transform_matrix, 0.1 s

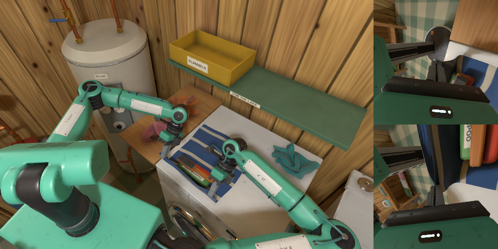R 359 -229 99, -57 16 -81, 77 -23 -59, 2. L 437 24 102, -55 17 -82, 78 -23 -58, 3. Base. Camera 11 -306 899, 59 29 -75, 41 -91 -3
right matrix: 0.284 0.773 -0.567 0.359 0.959 -0.231 0.165 -0.229 -0.004 -0.590 -0.807 0.099; gripper: 0.002
left matrix: 0.286 0.781 -0.554 0.437 0.958 -0.233 0.166 0.024 0.001 -0.579 -0.816 0.102; gripper: 0.003
base: 0.000 0.000 0.000

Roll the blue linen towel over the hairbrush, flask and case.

right matrix: 0.275 0.749 -0.603 0.378 0.961 -0.218 0.168 -0.235 -0.005 -0.626 -0.780 0.104; gripper: 0.000
left matrix: 0.285 0.750 -0.597 0.457 0.958 -0.223 0.178 0.018 0.000 -0.623 -0.782 0.106; gripper: 0.000
